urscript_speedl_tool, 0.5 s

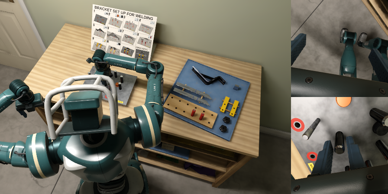R -229 1126 841, 1 100 0, 28 0 96, 25. L -531 1044 581, 0 100 0, 96 0 29, 110. Base. Camera 1200, 1 84 54, 100 -1 0

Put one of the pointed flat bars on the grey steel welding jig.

speedl(in_tool([-0.119, 0.018, -0.092, 0.00, 0.00, 0.04]), a=5) # right
rq_move(169) # right
speedl(in_tool([0.000, 0.000, 0.000, 0.00, 0.00, 0.00]), a=5) # left
rq_move(0) # left
set_base([0.000, 0.000, 0.000])
